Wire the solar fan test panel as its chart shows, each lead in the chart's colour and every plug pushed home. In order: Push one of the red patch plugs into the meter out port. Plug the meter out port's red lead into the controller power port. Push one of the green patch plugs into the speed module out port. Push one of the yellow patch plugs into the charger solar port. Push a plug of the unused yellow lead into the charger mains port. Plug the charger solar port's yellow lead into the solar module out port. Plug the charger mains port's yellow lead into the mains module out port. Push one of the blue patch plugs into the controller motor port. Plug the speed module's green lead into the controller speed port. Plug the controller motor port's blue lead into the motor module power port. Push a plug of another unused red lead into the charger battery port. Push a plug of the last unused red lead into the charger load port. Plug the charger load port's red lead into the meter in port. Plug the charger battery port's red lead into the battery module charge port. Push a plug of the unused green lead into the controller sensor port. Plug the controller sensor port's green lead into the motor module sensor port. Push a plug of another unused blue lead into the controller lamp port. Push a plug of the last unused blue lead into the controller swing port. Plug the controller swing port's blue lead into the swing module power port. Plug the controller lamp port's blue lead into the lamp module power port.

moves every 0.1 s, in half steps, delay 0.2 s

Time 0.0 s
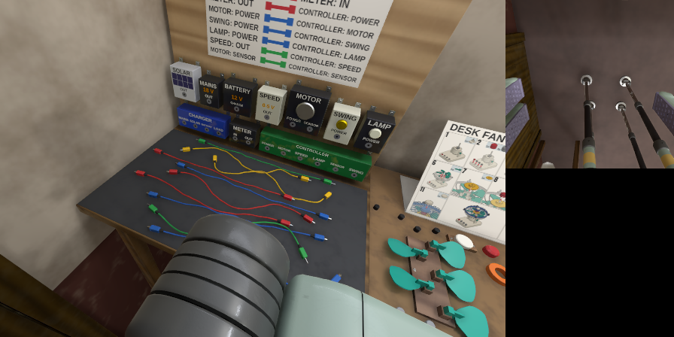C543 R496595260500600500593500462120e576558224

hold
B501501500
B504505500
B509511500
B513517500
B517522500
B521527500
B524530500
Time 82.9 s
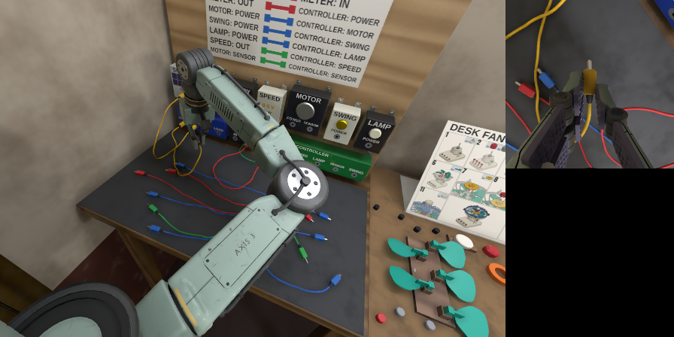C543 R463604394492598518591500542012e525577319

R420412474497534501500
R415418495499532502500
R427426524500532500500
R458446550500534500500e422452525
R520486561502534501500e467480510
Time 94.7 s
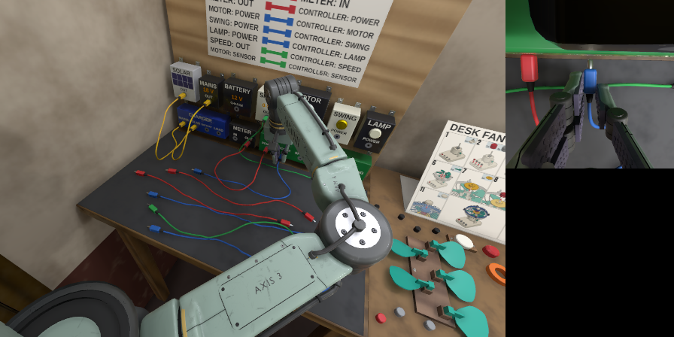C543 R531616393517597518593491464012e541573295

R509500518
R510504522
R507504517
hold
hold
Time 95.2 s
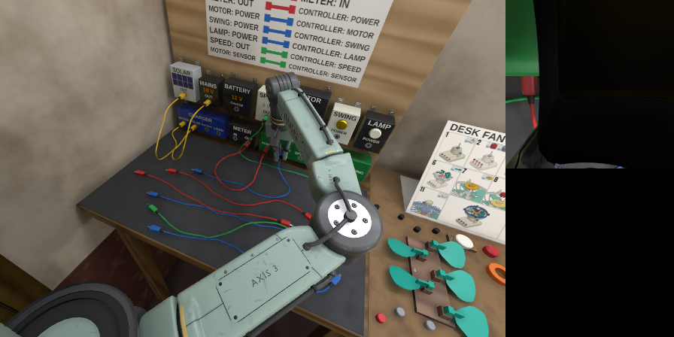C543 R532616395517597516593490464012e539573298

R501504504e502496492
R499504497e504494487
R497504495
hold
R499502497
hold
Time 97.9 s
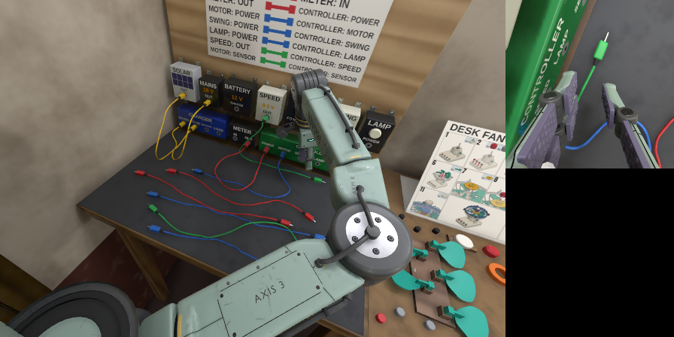C543 R552610382526596507496508400026e542568289

R504520499503524497500
R500506500501508498500
hold
hold
R506520500500498500500
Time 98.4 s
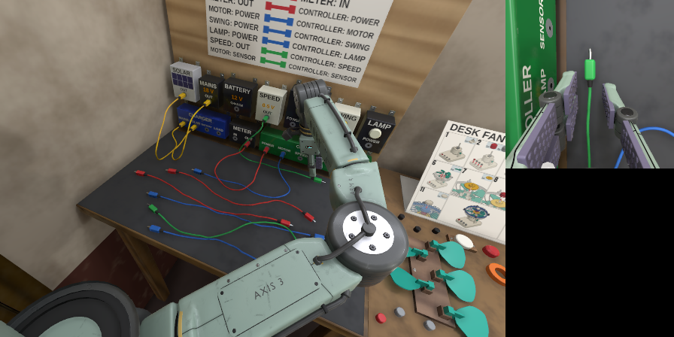C543 R557615380530595503464514408026e542569289

R513538500
R515540501
R510532501
R506520500
R502512501
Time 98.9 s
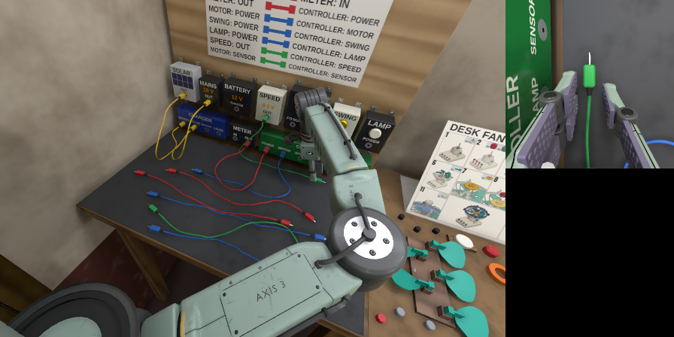C543 R559621380530595503464514408026e543572289

R502506501
hold
hold
R500500500500500500474
R501502503
hold
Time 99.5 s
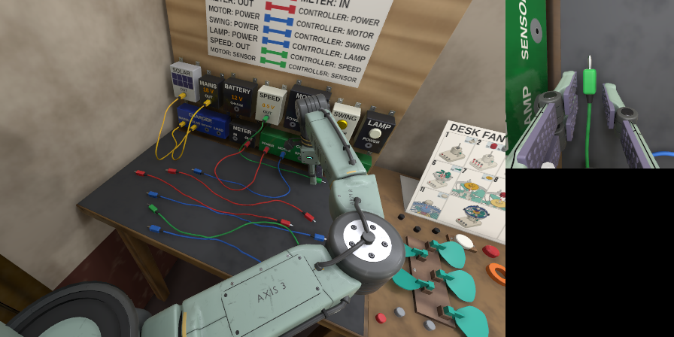C543 R560624381530595503464514408026e543574289

R500500500
hold
hold
hold
hold
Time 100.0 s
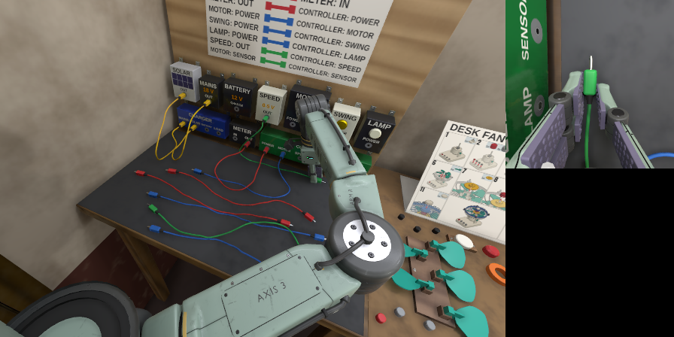C543 R560625381530595503464514408012e543574289

R498484499500496500500
R497470501499486502500e497480495
R496460501497466501500
R492458498496448501500
R484456497494436500500
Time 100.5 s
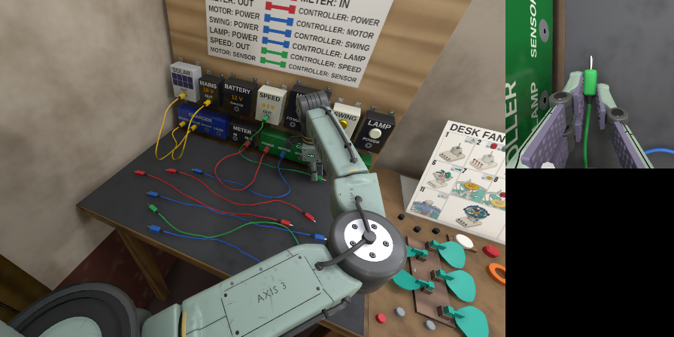C543 R559621381529596504468514406012e543572288

R477458494494430500500e504486474
R467470491494428500500e505490472
R458482486494428500500e508498469
R452496486492428498500e509506473
R454506491494430498500e509514480
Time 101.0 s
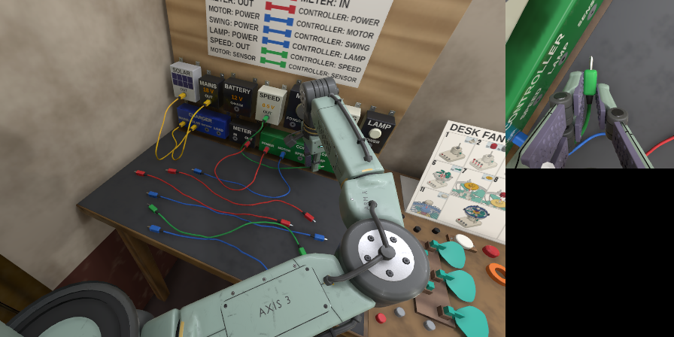C543 R554611380523596515527509404012e544569282

R462518507494428498500e508526494
R475524519495430496500e506528508
R491526529495436496500e501524515
R504520527497448497500
R505512516499470497500
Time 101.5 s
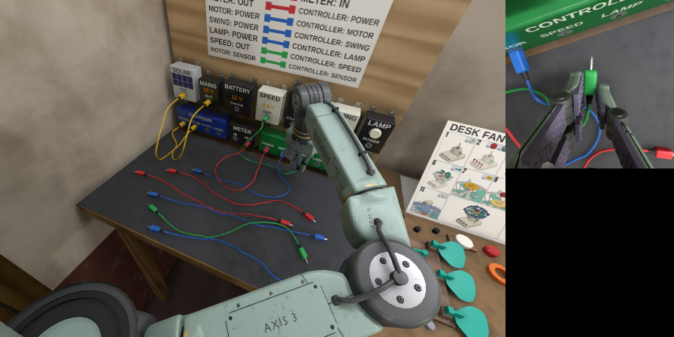C543 R543613379513597522581502441012e546573278

hold
R502500501
hold
hold
R502500507503498499500
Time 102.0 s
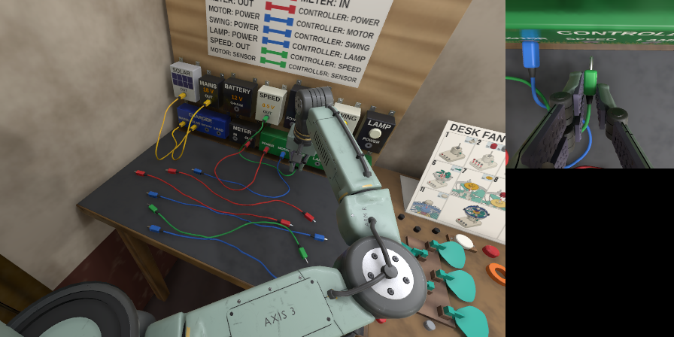C543 R544616383509597524593500463012e546576281

R506500515505498497500
R507500517
R505500516
R504500514
R506500515
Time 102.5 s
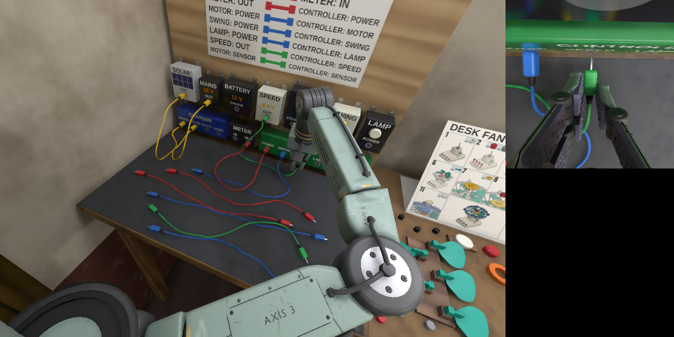C543 R545616386510596526593500463012e546577282

R506500515
R507500517
R507500517
R508500520
hold
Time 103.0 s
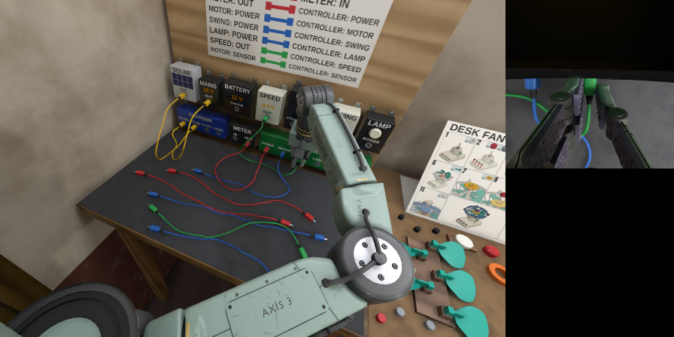C543 R546616389510596525593500463012e545577286

R506500513
R506500513504500499500
hold
hold
R501500504
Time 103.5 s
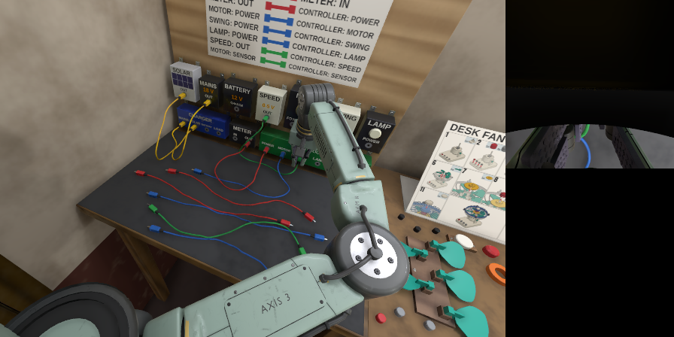C543 R547616390509597524593500464012e545577287

R497500495
R497500495e504496487
R497500495e501494496
hold
hold
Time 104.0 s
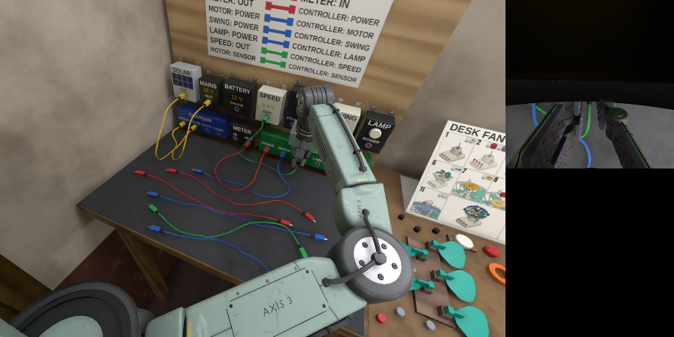C543 R546616389510596526593500464012e545577285

R499498497498500499514
hold
hold
R499496497
R495484490
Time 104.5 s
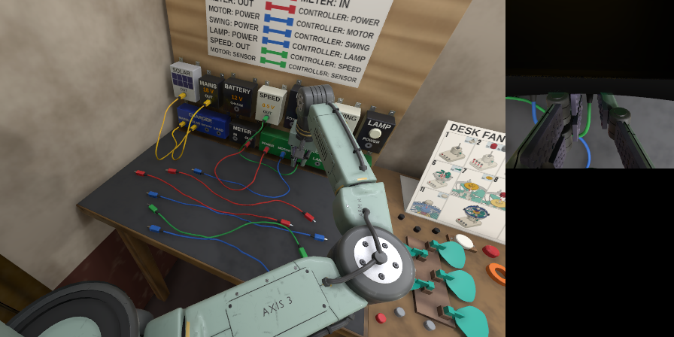C543 R546616389510596526593500464019e545577285

R491470476500498500500
R483460456499484502500
R473458434499468502500e512488445
R459462413497456501500e514492425
R443468404496450501500e512500424
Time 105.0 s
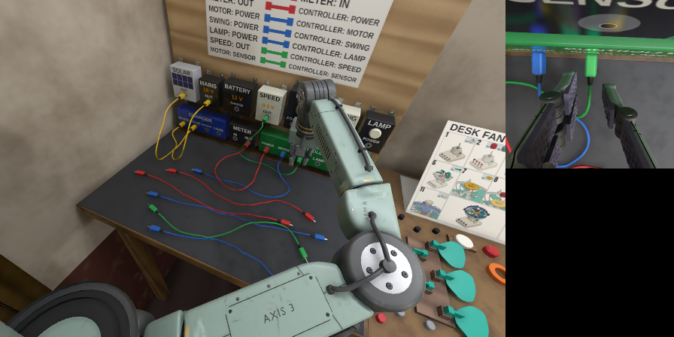C543 R544610384509596526595500468026e546575281

R417476420496448501500e508508450
R393486442496446501500e504506476
R380496469496446501500e500506513
R373502490495444503500e496506543
R368506503494444500500e493502561
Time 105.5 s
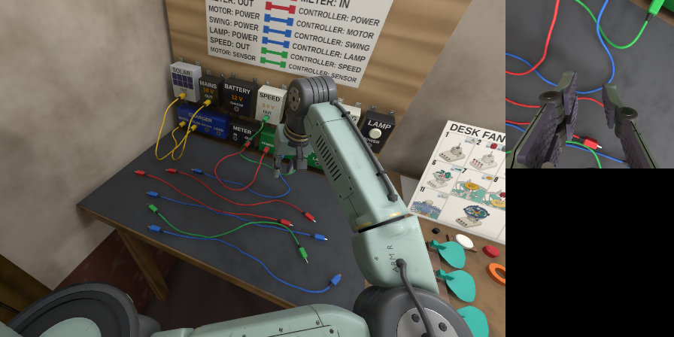C543 R525602363498597526599499513026e549574265

R369508508496446501500e487500572
R371506508496446501500e480496580
R374508511496446499500e476498585
R382518525498446499500e467502594
R392528540498446499500e461512599
